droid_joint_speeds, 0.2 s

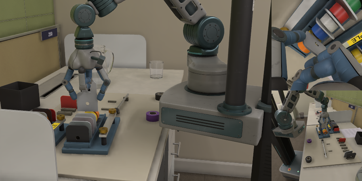R joints 63 -112 33 91 0 56 25, 420 175 147, 0 0 -100, 92 39 0, 65, tips 0 -43 158, -17 0 123, 0 41 157, 22 0 94. Torso joints 576. Base. Camera -241 1024 480, 47 -84 -29, -87 -48 -1

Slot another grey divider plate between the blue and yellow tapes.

[-0.01, 0.01, 0.05, 0.00, 0.00, -0.05, 0.00, 0.69, 0.000, 0.000, 0.000, 0.000, 0.000, 0.000, 0.000, 0.000, 0.000, 0.000, 0.000, 0.000, 0.000, 0.000, 0.000, 0.00]
